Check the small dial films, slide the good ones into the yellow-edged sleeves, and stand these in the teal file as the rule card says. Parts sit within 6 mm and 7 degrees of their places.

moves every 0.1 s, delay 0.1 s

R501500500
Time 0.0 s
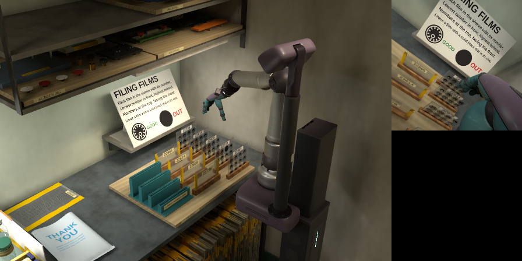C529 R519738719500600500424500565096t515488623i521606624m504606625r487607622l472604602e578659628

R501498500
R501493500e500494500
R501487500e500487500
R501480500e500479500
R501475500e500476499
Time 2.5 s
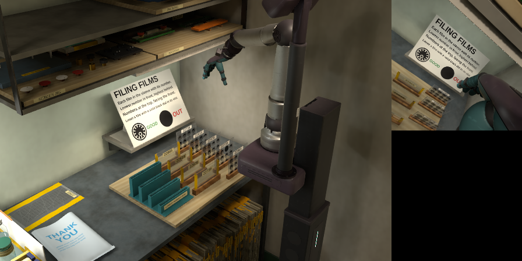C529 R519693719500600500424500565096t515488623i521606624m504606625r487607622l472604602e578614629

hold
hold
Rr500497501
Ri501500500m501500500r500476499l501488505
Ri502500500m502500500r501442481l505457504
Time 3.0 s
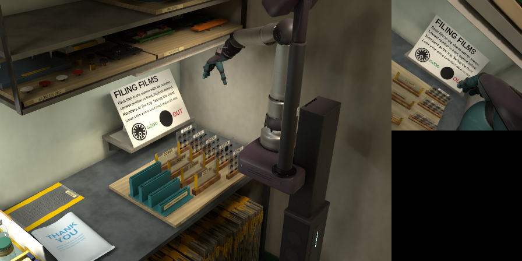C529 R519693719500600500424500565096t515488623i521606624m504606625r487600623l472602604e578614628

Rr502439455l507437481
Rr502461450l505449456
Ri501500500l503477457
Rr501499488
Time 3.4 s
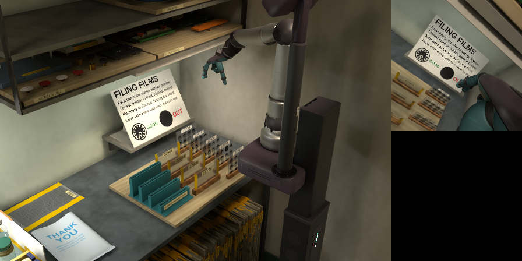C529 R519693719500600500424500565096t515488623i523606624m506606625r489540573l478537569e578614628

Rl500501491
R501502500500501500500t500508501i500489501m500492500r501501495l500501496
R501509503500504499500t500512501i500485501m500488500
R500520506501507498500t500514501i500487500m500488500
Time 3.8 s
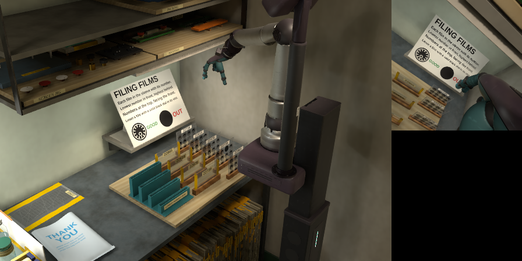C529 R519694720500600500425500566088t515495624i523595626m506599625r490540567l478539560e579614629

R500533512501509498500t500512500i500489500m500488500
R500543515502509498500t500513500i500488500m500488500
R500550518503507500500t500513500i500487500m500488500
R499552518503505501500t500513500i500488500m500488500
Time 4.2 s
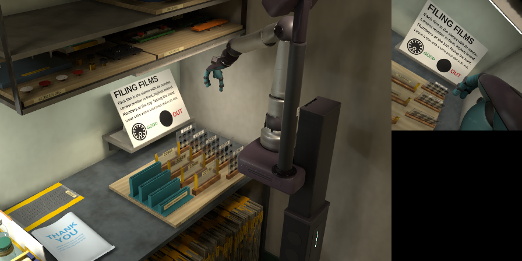C529 R519708725503600502433501574057t515510624i524580625m506585625r490541566l478539560e582614641

R499554518504503502500t500511500i500488500m500488500
R499554517504501503500t500509500i500488500m501488500
R500554517504498504500t500509500i500495500m501488500
R501554517504497504500t500509500i500495500m500495500
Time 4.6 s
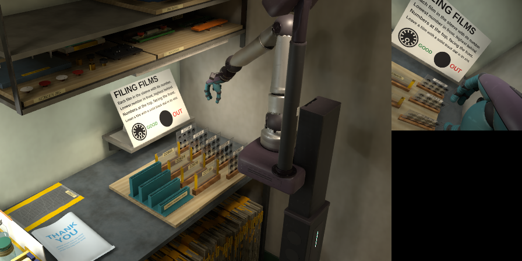C529 R518727731500600505434496575031t515523624i524567625m507570626r490541566l478539560e581618659

R501554518504496504500t500503500i500497500m500494500
R501554518504495504500t500504500
R501554518503495505500t500504499i500497499m500496499
R501554517502495505500t500501500i500499500m500499500
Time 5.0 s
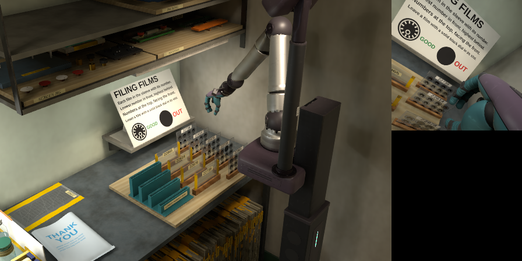C529 R517746738494599509430489571021t515528624i524564625m507564625r490541566l478539560e579627679

R501554516502495504500t500504499i500497499m500497499l501500499
R501555513501495503500t500499500i500501500m500500501l501500500
R500554510501496502500t500501500i500501500
R501550507501497501500
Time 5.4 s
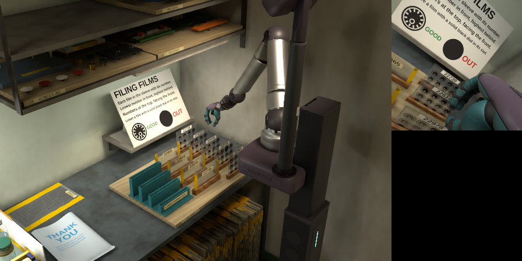C529 R517768744490599510426486566019t515530624i524563625m506563626r491541566l479539560e580642697

R501539504500498501500m500501500
R500527501
R501514500
hold
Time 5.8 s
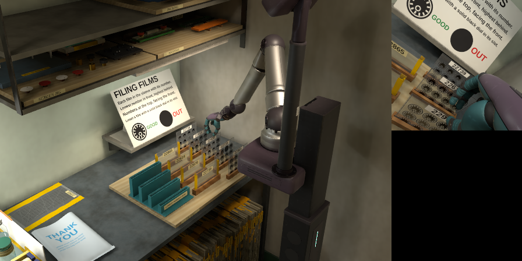C529 R517777745489599509425485565019t515530624i524564625m506564626r491541566l479539560e579651705

hold
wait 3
R501498498
hold
hold
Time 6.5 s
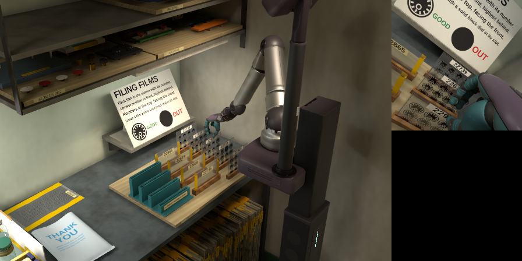C529 R517777745489599509425485565019t515530624i524564625m507564626r491541566l479539560e579651705

hold
R500509500t500501500i500499500m500497499
R500517500t500504500i500496500m500494499
R500521500
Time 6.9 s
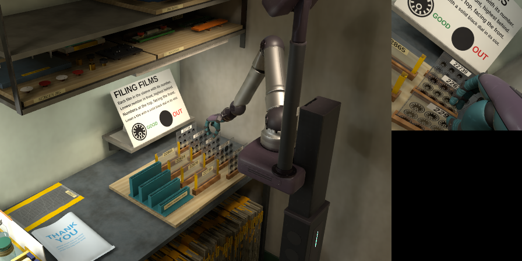C529 R517781745489599509425485565014t515532624i524562625m507560625r491541566l479539560e578653706

R500517500t500504500i500496500m500495500
R501510499t500503500i500496500m500496500
Rt500503500i500496500m500496500
Rt500503500i500496500m500495500
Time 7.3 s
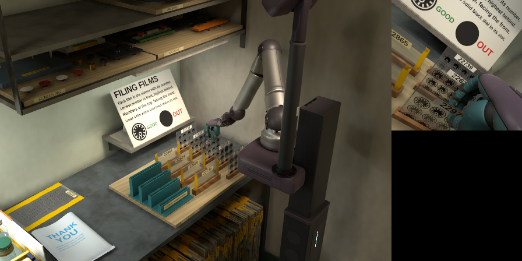C529 R517785745489599509425485565006t515536624i524557625m507556625r491541566l479539560e577657709

Rt500504500i500495500m500496500
Rt500504500i500495500m500496500
R500498499t500504500i500495500
R500491499t500507497i499497498m499496498l500500499
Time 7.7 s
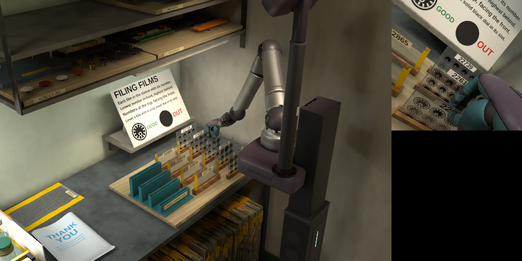C529 R517785745489599509425485565000t515539625i524552626m507552626r491541566l479539560e577657709

R500482499t502523489i497490495m498489493r500500498l500500498
R500470499t505537478i495484490m498482488r499500497l500500497
R499461496t506538476i496482490m499481487
R492455485501500500500t506537477r500500497l501500497
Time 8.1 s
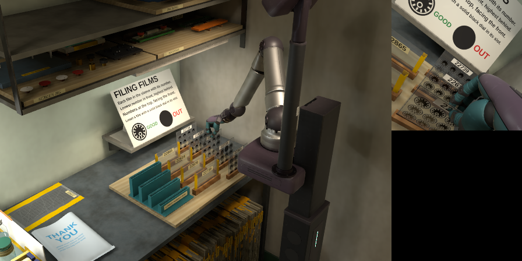C529 R517776745489599510425485565000t515542623i525551624m505551625r490541563l479539557e579650704

R485454470i494483491m499480487r500500497
R478457458502500499500t506536478i496481490l501501498
R475461452504501497500r500500497l500500498
R473465448506502496500
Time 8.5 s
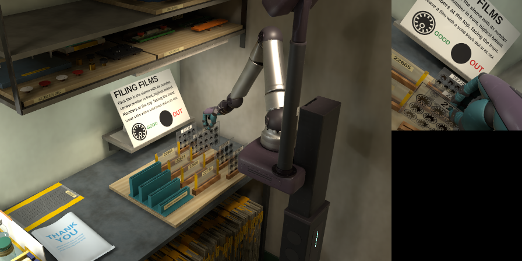C529 R511761732490599512425484565000t515542623i523552624m506551624r490540560l479540554e570635689

R473467446507503496500r500501497l500500498
R475469445507503496500
R477472444506502497500
R478482443504501498500r500501498l500501499
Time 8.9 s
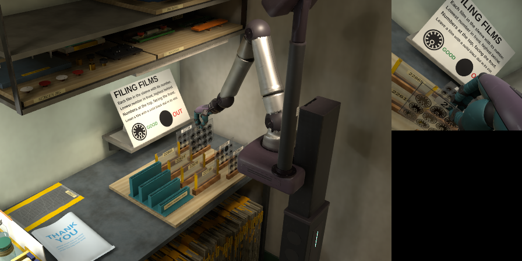C529 R500749711495598521427482566000t515542623i523552624m506551624r490541557l479540552e556624665

R480493445502501499500
R485506457501501499500
R491514472t505535479r499501499l500501499
R496513487
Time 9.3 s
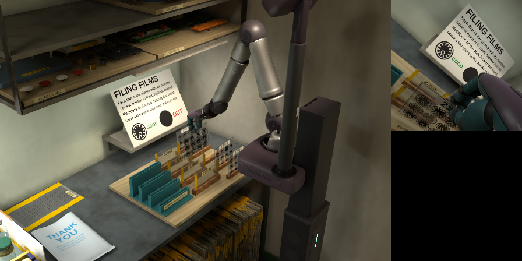C529 R495751697496597523427482566000t515542623i523552624m506551624r490542556l478541551e549623655

hold
R501502499
hold
hold
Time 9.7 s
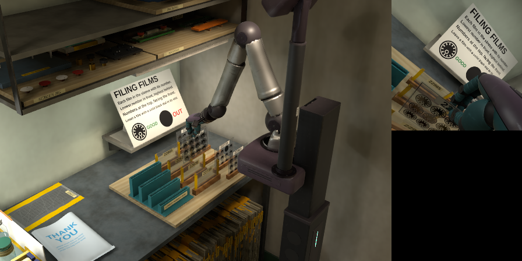C529 R495752696496597523427482566000t515542623i523552624m506551624r490543556l478542551e546624656

hold
hold
hold
R502499501
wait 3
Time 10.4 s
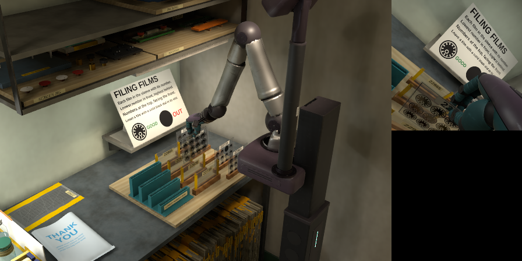C529 R495752697496597523427482566000t515542623i523552624m506551624r490543556l478542551e547624656

R501502500500495499500
R501504500499491499500
R501507501
R500508501499496500500
R497506503
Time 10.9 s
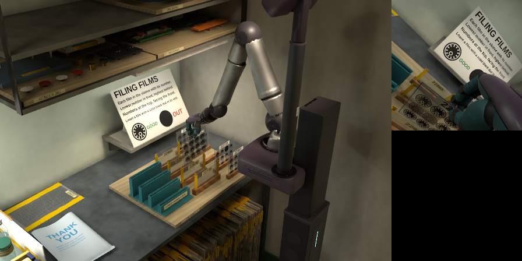C529 R495754697496598521422483561000t515542623i523552624m506551624r490543556l478542551e547625660

R494504506
R495506506500498500500
R498509504500497500500
R500508501
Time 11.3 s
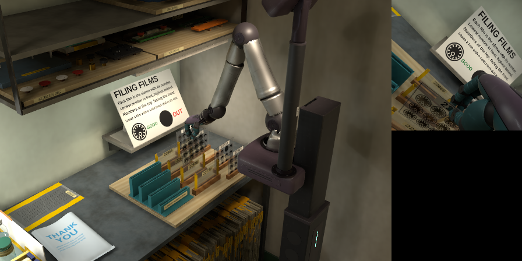C529 R493756699495598521421483559000t515542623i523552624m506551624r490543556l478542551e544627663

hold
hold
Rt504535479r500501500
hold
R501500500
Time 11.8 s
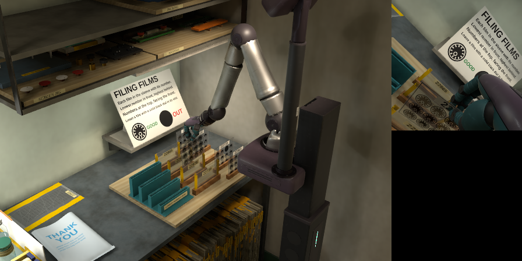C529 R493758699495598521420483558000t515542623i523552624m506551624r490543556l478542551e544628664

R500502497500499501500
R499505495499498502500
R499506495498498502500
R499507497497499503500
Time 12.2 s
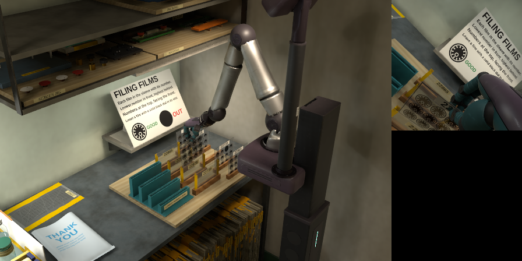C529 R492760697493598520420483557000t515542623i523552624m506551624r490543556l478542551e543629666

R502507500497499503500
R506509503496500504500
R509512506495500505500
R509517508494500506500e509517537
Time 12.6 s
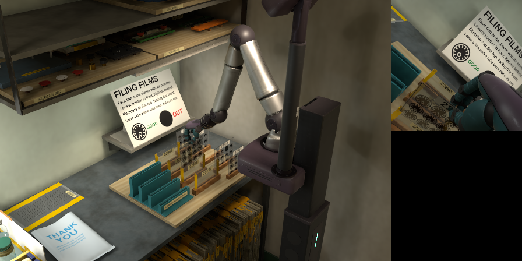C529 R493763698489598516420482557000t515542623i523552624m506551624r490543556l478542551e544632673

R508525507e501525539
R505533504497500503500e491531536
R502539501e483537532
R502541499
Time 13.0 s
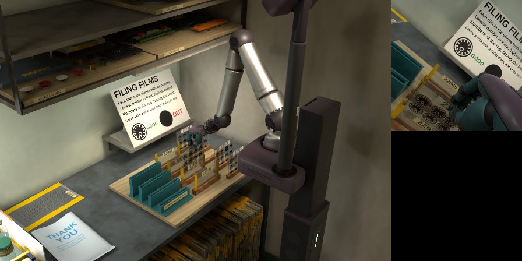C529 R494774700485598511421481558000t515542623i523552624m506551624r490543556l478542551e542642685

R502535500
R502526499
R501514500
R501506499
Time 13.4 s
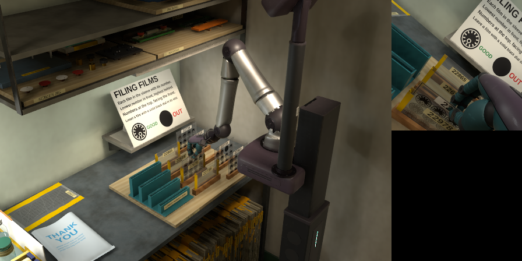C529 R494784700485598511421481558000t515542623i523552624m506551624r490543556l478542551e537652692

hold
Rt503535480i495480490
hold
Rt502527486i496485493m499485491
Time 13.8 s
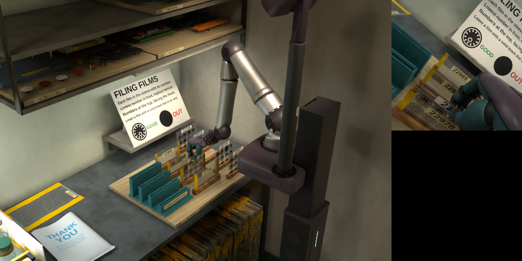C529 R494784700485598511421481558000t515542623i524552625m506551624r490543556l478542551e537653692

R501499500t500510496i498495498m500495497
R501496500t500499500i501501500m500501500
R501486500t500497500i503503500m500503500
R501475502t500496500i502505500m500505500
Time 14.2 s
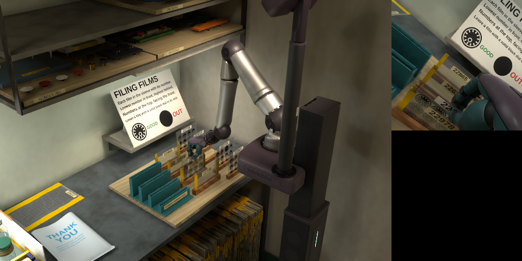C529 R494783700485598511421481558000t515539623i523554625m506553625r490543556l478542551e537651691

R503466514t500490500i501511500m500512500r500498504l500498504
R505463529t500491501i501509501m500510501r500499503l500499503
R507471547499501499500r500498507l501498506
R508482560499503499500t500498501i500501500r500500504l501500503
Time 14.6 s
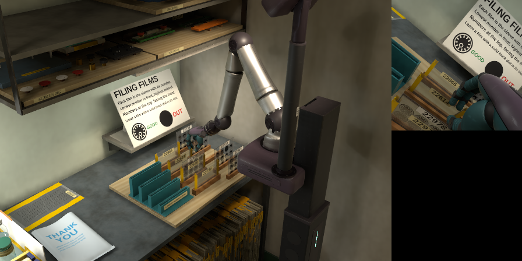C529 R496771711485598511421482559019t515530624i523564626m506564625r490541561l478540556e547641687

R509492567499504498500r500500504l500500503
R509497569499504498500r500500502l500500502
R510500569499504499500r500500502
R510503568499504499500
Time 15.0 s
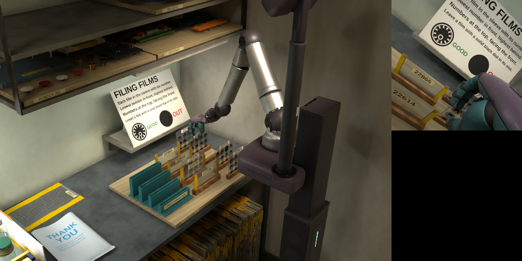C529 R498770732488599510423484562019t515530624i523563625m506564625r490541564l478540558e557642694

R510509567r500500501l501500501
R509514563r500499501
R508519550500501500500
R506519534r500499501l500499501
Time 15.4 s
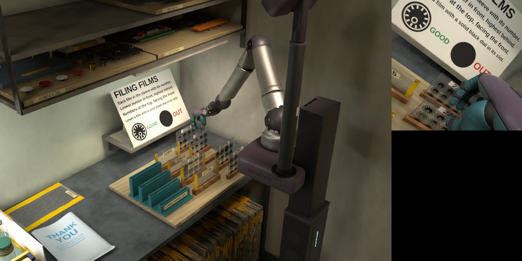C529 R501775755489599509425486564019t515530624i523563625m506564625r490541565l479540559e567653705

R503513516
R501506505
hold
hold
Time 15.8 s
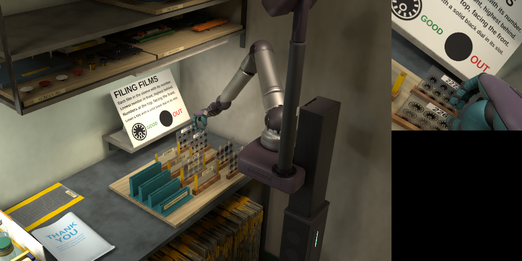C529 R501778759489599509425485565019t515530624i523563625m506564625r490540566l478539560e568658708

hold
hold
R500499499
R499499498
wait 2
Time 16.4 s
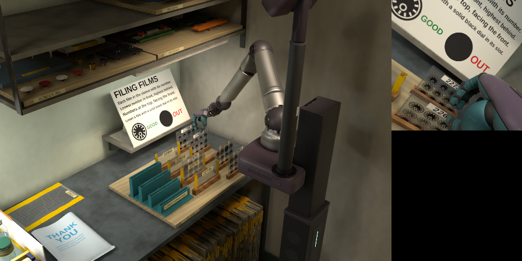C529 R501778759489599510425485565019t515530624i523563625m506564625r490540566l478539560e568657708

hold
R501508499t500505500i500496500m500495500
R501516499
R500519499t500505500i500496500m500495500
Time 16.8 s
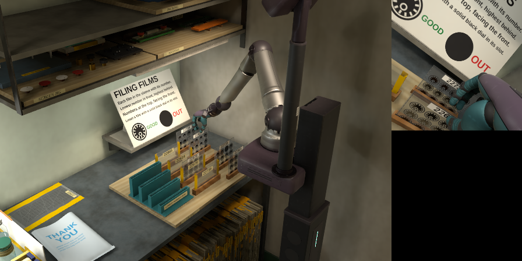C529 R501782759489599509425486565011t515534624i523560625m506560625r490540566l478539560e567659709

R500516500t500505500i500496500m500495500
R500509500t500505500i500496500m500495500
Rt500505500i500496500m500495500
R501500499t500505500i500495500m500495500
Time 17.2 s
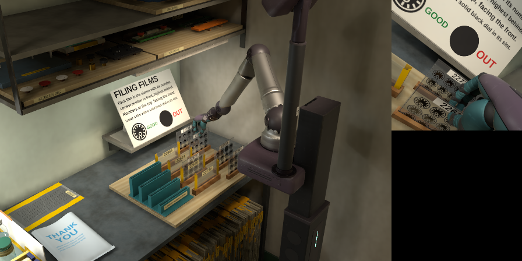C529 R501785759489599510425485565002t515539625i523556625m506555626r490540566l478539560e566662710

Rt500504500i500495500m500496500
Rt500501499i500495500m500499499
R501498499t501517493i499494497m500492495r500500499l501501499
R500491499t504533483i497487493m499485490r500500497l501500497
